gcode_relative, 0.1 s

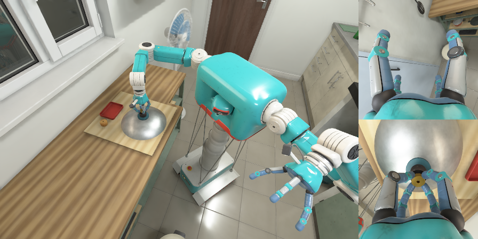R 445 -259 118, 0 0 -100, -16 -99 0, 24, tips 0 -19 123, 19 0 123, 0 19 122, -18 0 123. L 383 460 380, 84 -1 -54, -4 -100 -5, 126, tips 0 73 123, 73 0 123, 0 -73 123, -73 0 123. Base. Camera 695 430 847, -40 -53 -75, -83 55 6

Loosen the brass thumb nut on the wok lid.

T1 G91 G1 X0.7 Y0.6 Z-0.5 A0.0 B0.1 C12.3 S6.7
T1 M100 (thumb) 0.0 1.4 -1.6
T1 M100 (index) -2.6 0.0 -1.7
T1 M100 (middle) 0.0 -1.8 -1.8
T1 M100 (ring) 2.0 0.0 -1.7
